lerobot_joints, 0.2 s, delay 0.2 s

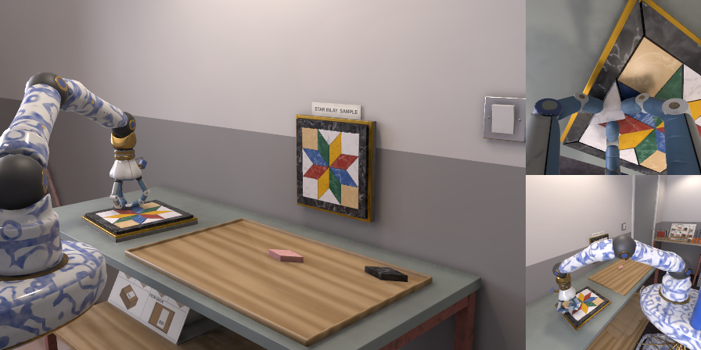R joints -57 58 -33 67 33 64 119, 507 385 32, -2 2 -100, -11 -99 -2, 27, tips 0 -23 133, 18 9 133, -19 9 132. Torso joints 538. Base. Camera -325 -1110 491, 67 71 -22, 73 -69 -2
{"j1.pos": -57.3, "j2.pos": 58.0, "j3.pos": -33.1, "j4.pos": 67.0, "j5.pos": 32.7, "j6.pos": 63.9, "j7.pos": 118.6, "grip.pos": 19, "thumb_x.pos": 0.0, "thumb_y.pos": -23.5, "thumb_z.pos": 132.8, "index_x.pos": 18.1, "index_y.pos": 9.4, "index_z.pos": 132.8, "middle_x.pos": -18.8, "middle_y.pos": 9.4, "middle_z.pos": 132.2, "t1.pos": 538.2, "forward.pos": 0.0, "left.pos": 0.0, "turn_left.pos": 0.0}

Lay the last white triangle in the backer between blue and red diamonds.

{"j1.pos": -57.7, "j2.pos": 58.9, "j3.pos": -33.5, "j4.pos": 65.8, "j5.pos": 32.0, "j6.pos": 64.6, "j7.pos": 119.6, "grip.pos": 9, "thumb_x.pos": 0.0, "thumb_y.pos": -21.4, "thumb_z.pos": 131.8, "index_x.pos": 16.1, "index_y.pos": 7.9, "index_z.pos": 131.8, "middle_x.pos": -16.8, "middle_y.pos": 7.9, "middle_z.pos": 131.2, "t1.pos": 538.2, "forward.pos": -0.1, "left.pos": -0.1, "turn_left.pos": 0.0}
